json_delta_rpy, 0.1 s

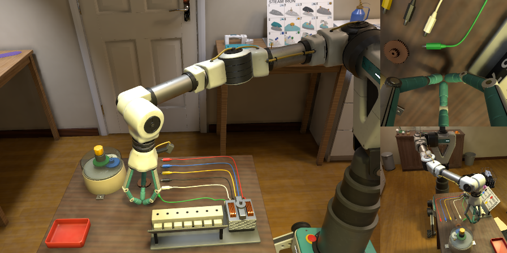R 709 137 27, 14 1 -99, -9 100 0, 4, tips 0 -9 200, 7 4 200, -7 4 199. Camera 506 773 719, 6 -83 -56, -100 -5 -4

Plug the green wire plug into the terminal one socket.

{"arm": {"position": {"x": -1.3, "y": -0.9, "z": 6.5}, "rotation": {"roll": 0.1, "pitch": -0.4, "yaw": 0.0}}}
